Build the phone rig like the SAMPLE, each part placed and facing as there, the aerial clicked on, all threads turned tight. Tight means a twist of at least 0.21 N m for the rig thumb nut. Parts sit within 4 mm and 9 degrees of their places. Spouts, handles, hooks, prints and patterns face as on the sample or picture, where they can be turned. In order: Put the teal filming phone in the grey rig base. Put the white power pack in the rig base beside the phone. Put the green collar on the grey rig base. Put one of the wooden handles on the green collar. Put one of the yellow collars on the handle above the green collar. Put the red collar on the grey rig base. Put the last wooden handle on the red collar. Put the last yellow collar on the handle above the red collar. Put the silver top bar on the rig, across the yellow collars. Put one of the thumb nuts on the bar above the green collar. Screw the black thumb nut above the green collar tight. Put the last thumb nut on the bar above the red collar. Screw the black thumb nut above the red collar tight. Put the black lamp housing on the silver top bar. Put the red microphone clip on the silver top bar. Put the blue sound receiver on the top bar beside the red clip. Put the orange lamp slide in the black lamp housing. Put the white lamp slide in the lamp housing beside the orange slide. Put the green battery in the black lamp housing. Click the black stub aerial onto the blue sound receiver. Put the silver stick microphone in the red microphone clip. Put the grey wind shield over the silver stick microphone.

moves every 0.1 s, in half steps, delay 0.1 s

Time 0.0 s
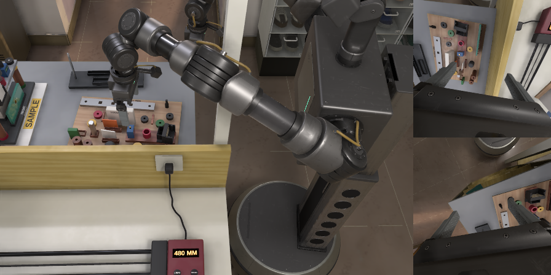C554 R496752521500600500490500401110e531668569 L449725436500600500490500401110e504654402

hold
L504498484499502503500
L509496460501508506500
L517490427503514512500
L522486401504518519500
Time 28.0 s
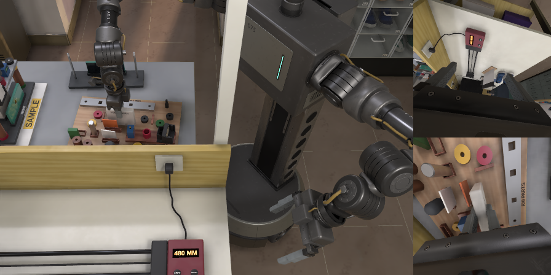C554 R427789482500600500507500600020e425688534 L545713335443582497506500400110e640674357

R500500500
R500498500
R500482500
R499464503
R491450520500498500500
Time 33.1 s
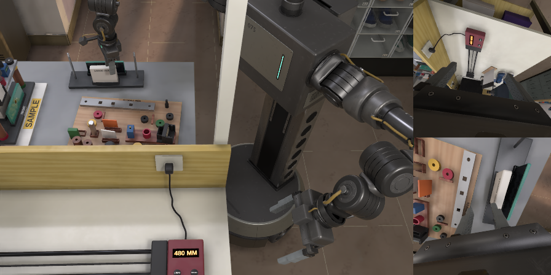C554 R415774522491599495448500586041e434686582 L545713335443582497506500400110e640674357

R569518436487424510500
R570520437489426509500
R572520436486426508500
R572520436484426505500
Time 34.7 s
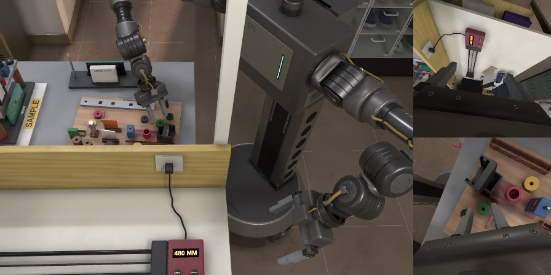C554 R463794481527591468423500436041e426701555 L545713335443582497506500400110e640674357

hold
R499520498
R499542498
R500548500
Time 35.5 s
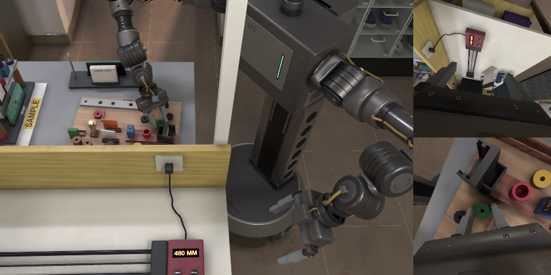C554 R463803481527591467423500437034e426707554 L544713335443582497506500400110e640674357

hold
hold
R500496500
R500480500
R495458503500502500500
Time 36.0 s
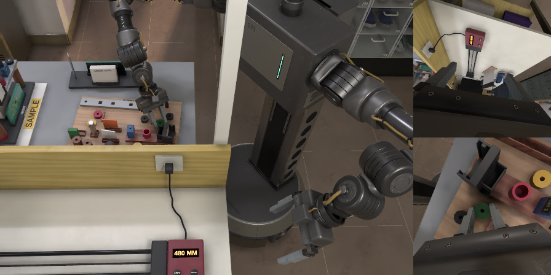C554 R463802481526591467423500437033e426707554 L544713335443582497506500400110e640674357

R474434515500506500500
R448422531500510500500
R418426549502516499500
R397438561502520499500e526458594
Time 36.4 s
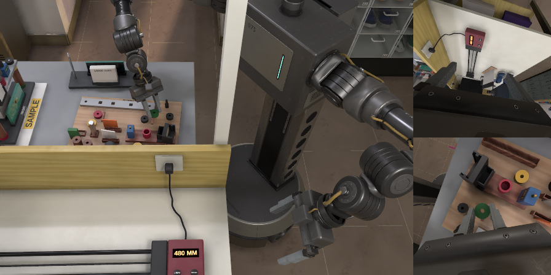C554 R456789485525591465419499441033e427699561 L545713335443582497506500400110e640674357

R385448569500522500500e533468590
R381456571500522500500e533476578
R380460572500522500500
R379460570500522500500
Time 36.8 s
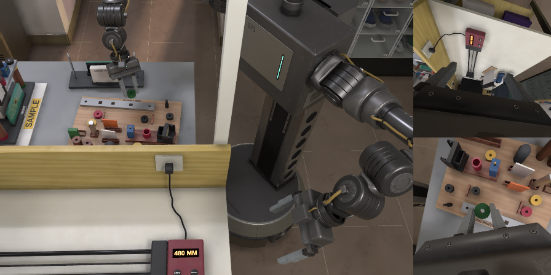C554 R433778499520590462411500454033e433693580 L545713335443582497506500400110e640674357

R380460572501524502500
R378460573501524502500
R378462573503524501500
R377462571502522499500e497478490
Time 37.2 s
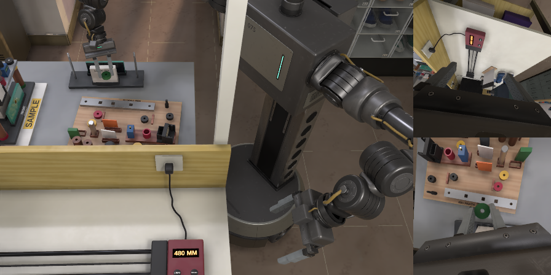C554 R409770514513590459405500469033e438691589 L545713335443582497506500400110e640674357

R377462571501522502500
R379464570501524502500
R386474566503522501500
R398484559503520501500
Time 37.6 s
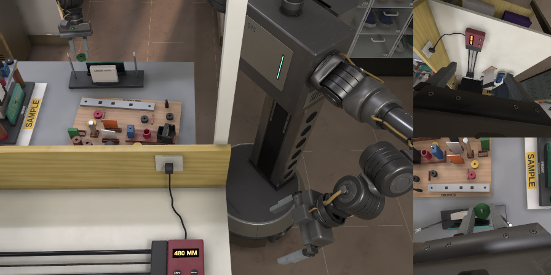C554 R385762529507590457401501485033e436687586 L545713335443582497506500400110e640674357

R426504540502514503500
R458518523
R482518509501502502500
hold
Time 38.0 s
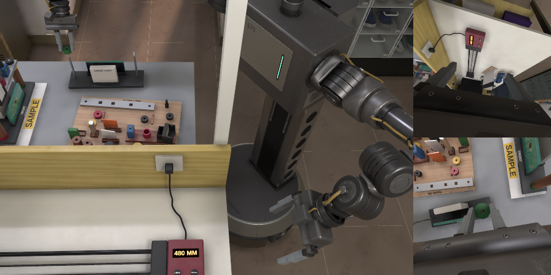C554 R372763536503590457400500493033e432687577 L544713335443582497506500400110e640674357

hold
hold
hold
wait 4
R502500499
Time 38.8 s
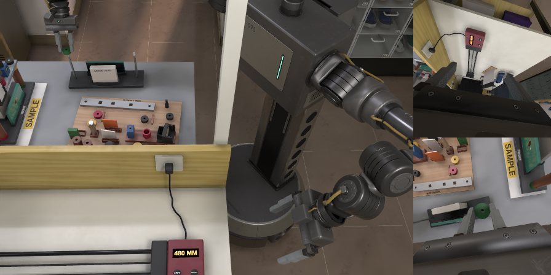C554 R371764536503590457400500493033e432687576 L545713335443582497506500400110e640674357

R502504499
R502506499
R500510500
R500510500
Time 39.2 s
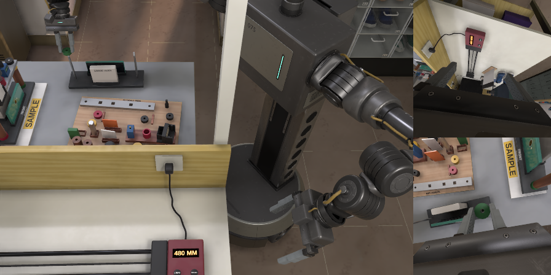C554 R372765536503590457400500493033e432688576 L545713335443582497506500400110e640674357

R500510500
R500510500
R500512500
R500512500
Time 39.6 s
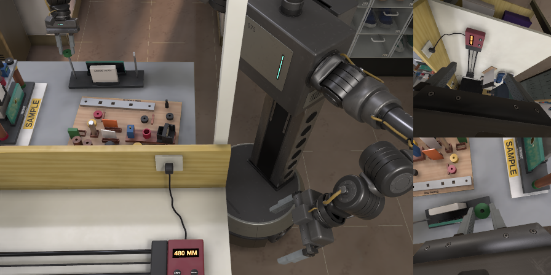C554 R372767536503590457400500493033e432689576 L545713335443582497506500400110e640674357

R500510500
R500510500
R500510500
R500508500
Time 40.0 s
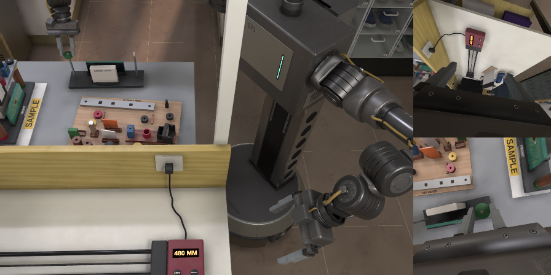C554 R371770536503590457400500493033e431690576 L544713335443582497506500400110e640674357

hold
hold
hold
R501526502
R501552502
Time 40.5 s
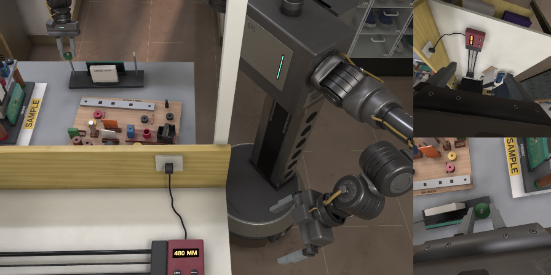C554 R371770536503590457400500493033e431691576 L545713335443582497506500400110e640674357

R500570500
R499574498
R500578500
R501576502
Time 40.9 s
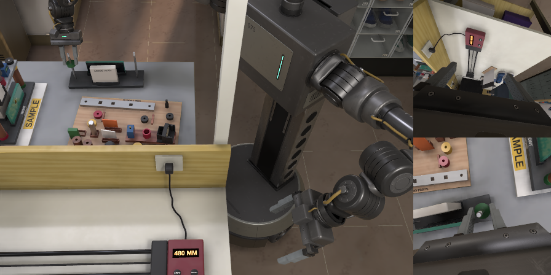C554 R372783536503590457400500493033e430697574 L544713335443582497506500400110e640674357

R501566502
R500552500
R500538500
R500530500
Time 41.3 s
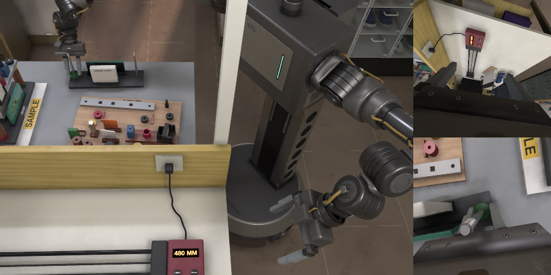C554 R372796536503590457400500493033e430706572 L544713335443582497506500400110e640674357

R500516500
hold
hold
hold
